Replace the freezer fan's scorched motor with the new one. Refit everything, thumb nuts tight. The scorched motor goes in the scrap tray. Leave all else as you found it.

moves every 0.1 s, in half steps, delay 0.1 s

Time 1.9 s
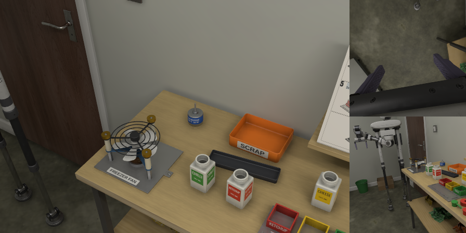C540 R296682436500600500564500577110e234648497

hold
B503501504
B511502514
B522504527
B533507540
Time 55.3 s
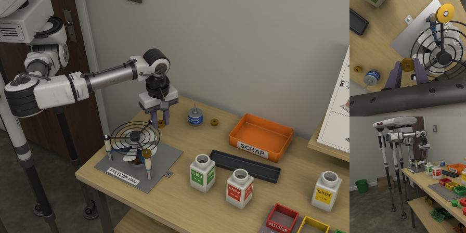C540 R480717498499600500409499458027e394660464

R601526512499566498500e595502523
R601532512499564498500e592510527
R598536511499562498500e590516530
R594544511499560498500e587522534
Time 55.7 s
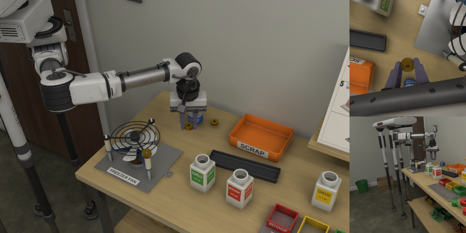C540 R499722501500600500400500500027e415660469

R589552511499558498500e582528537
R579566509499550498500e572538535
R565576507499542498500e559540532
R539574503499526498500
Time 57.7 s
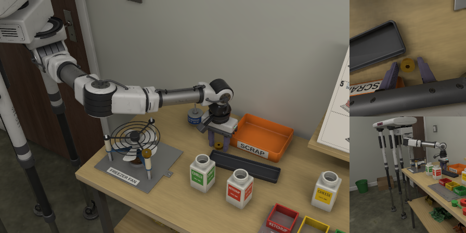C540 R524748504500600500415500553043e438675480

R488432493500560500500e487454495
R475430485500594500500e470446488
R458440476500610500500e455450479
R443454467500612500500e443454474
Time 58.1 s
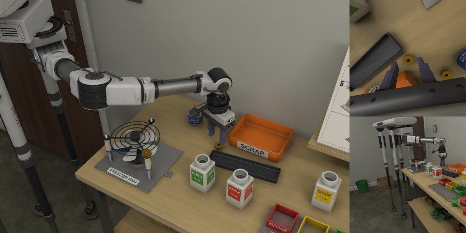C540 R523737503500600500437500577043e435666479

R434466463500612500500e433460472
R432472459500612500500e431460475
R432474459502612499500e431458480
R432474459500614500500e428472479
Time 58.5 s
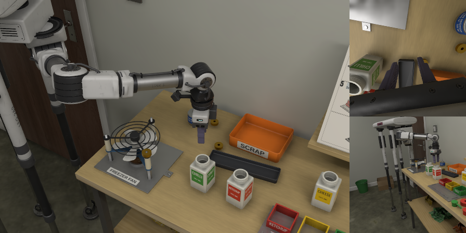C540 R510727496500600500515500599043e421656473

R430474460500614500500e428486479
R431476462502612499500e424506476
R430474460502612499500
R432476459501612502500e427500486
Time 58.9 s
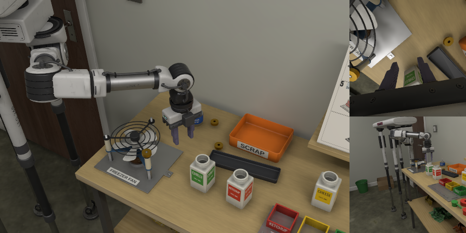C540 R495722487501600500585500553043e404653468

R432476459501612502500e430496491
R432480459500612500500e426500493
R430484460500608500500e428502497
R436490464500600500500e435492502
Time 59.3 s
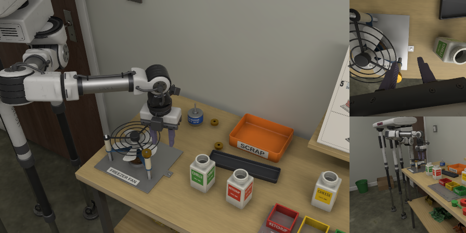C540 R478716477501600500593499462043e388652466

R455504475500574500500e456488505
R475518485501546502500
R490532494501522502500
R496534497500506500460
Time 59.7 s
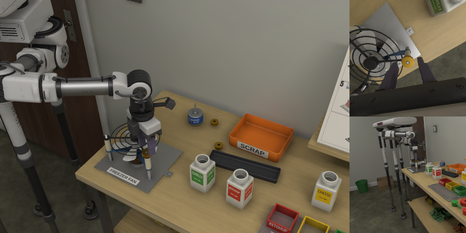C540 R468716471500600500558500418043e378651466

R500522500500500500460
R500508500500500500460
hold
R500500500500498500467
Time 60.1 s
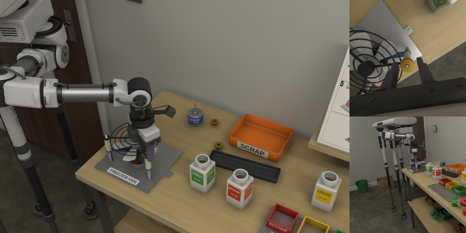C540 R467721471500600500555500417040e378653466

hold
hold
hold
R501500497500452500500e499508498
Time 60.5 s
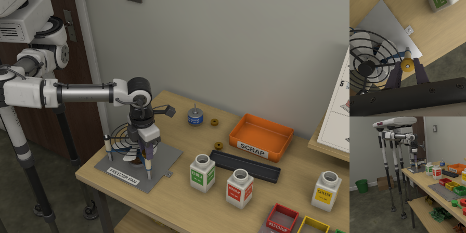C540 R467721471500600500556500417027e377653466

R502500499500402500500
R502500499500382500500e498528492
R502500499500380500500
R502500499500380500500e499524494
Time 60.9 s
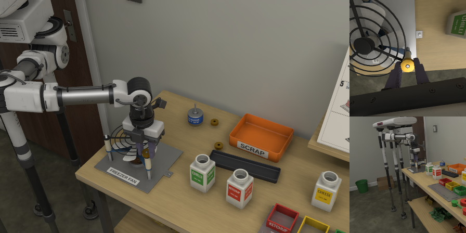C540 R467721471500600500596500471027e377657465

R502500499500380500500
R502500499500380500500e505522496
R502500499500382500500
R502500499500382500500e503520496
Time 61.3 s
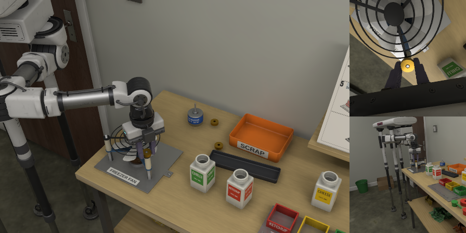C540 R467721471500600500582500557027e377662463

R503500501500380500500
R503500501501380502500e503518496
R501500502501380502500
R501500502500382500500e504512498
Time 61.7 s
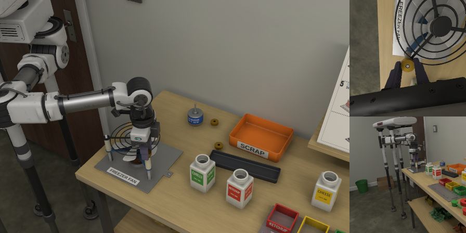C540 R467721471500600500508500600027e378667463

R501500502500382500500
R501500502500380500500e504514498
R501500502500380500500
R501500502500382500500e504516498
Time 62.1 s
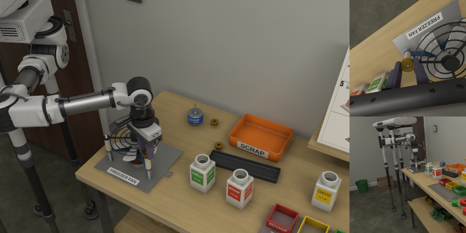C540 R467721471500600500427500568027e378670462

R501500502500382500500e502510499
R501500502500382500500
R501500502501380502500e502510499
R501500502501380502500
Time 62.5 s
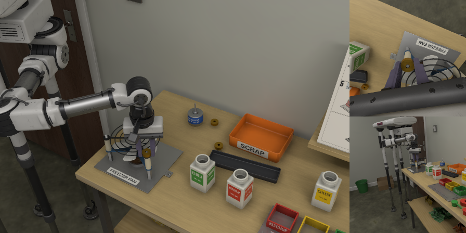C540 R467721471500600500400500498027e378674462

R501500502501390502510e502508499
R501500502500430500500
hold
hold
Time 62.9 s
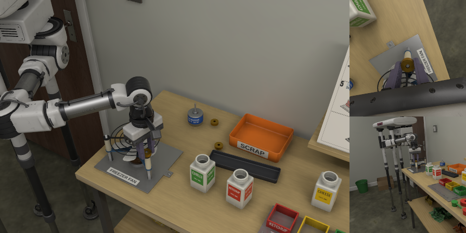C540 R467721471501600500429500430032e378675462

R500500500501508502500
R499500498501548502500
R500500500500590500500e498488501
R500500500499610498500
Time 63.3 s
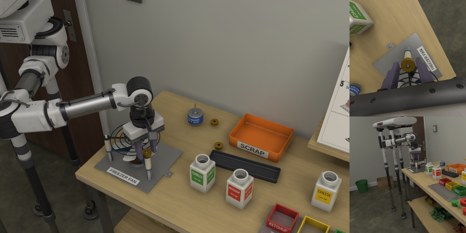C540 R467721471500600500414500449037e379675462

R500500500500614500500e498486501
R500500500500614500500
R502500499500614500500e503488501
R500500500500614500500
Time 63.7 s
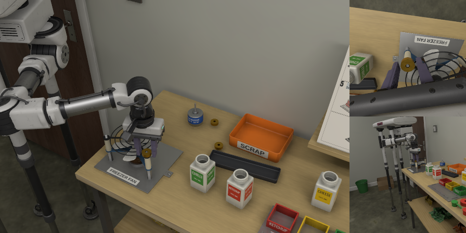C540 R467721471500600500405500531037e378672462

R499500498500614500500e496484502
R499500498500614500500
R500500500500614500500e501486502
R501500502500614500500
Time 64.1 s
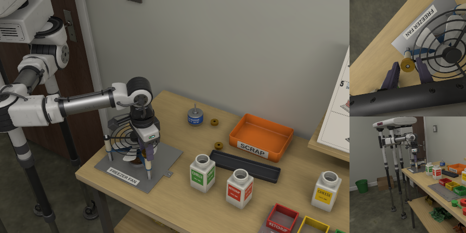C540 R467721471500600500462500592037e378670462

R500500500500614500500e499480503
R499500498500614500500
R499500498500614500500e497480504
R500500500500612500500
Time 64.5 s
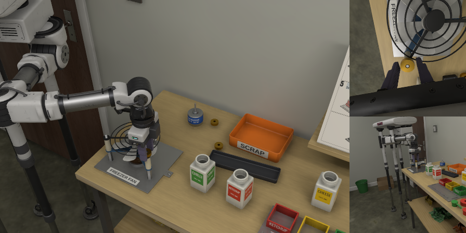C540 R467721471500600500545500589037e378666463

R500498500500612500500e500478504
R500498500500614500500
R500500500500614500500e498474505
R500500500499614498500
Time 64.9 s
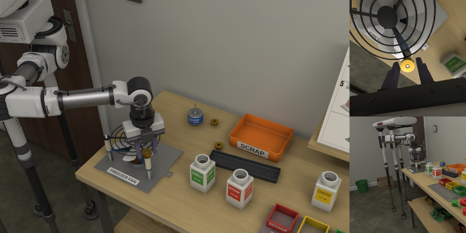C540 R467721471500600500597500525037e377662464

R500500500500614500500
R500500500500614500500e501474506
R500500500500606500463
R500500500500566500500
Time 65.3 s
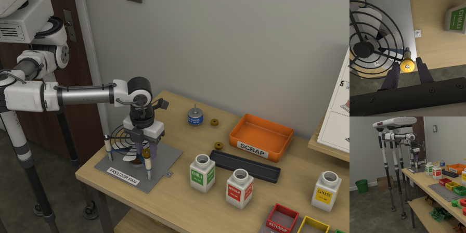C540 R468721471500600500583500444037e377656465

R500500500500524500500
hold
hold
hold
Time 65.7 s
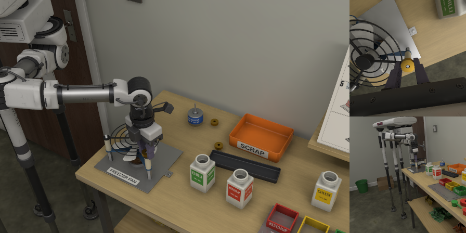C540 R467721471500600500570500429027e378655465

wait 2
R500500500500450500500e499508498
R500500500500400500500
R500500500500382500500e499524494
R500500500500382500500
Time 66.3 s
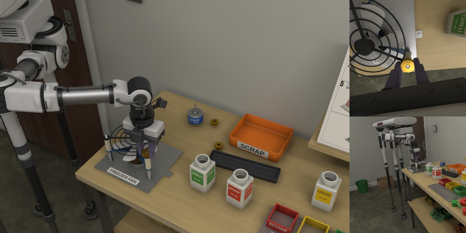C540 R467721471500600500595500469027e377657465

R500500500500382500500e502524495
R502500499500382500500
R502500499500382500500e500522496
R502500499500382500500
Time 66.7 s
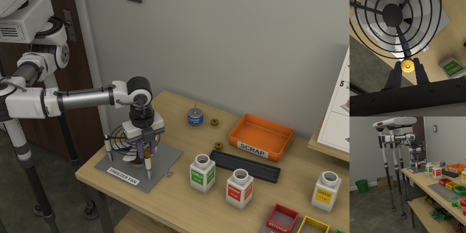C540 R467721471500600500584500554027e377663463

R502500499500380500500e503520496
R502500499501380502500
R503500501501382502500e505514497
R503500501500382500500
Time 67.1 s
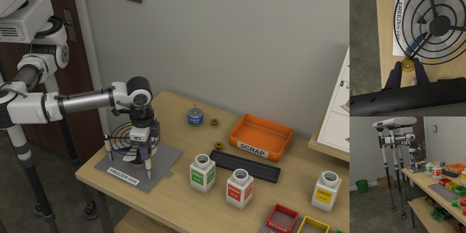C540 R467721471500600500521500598027e377667463

R503500501500382500500e504514498
R503500501500382500500
R503500501500380500500e504514498
R501500502501380502500
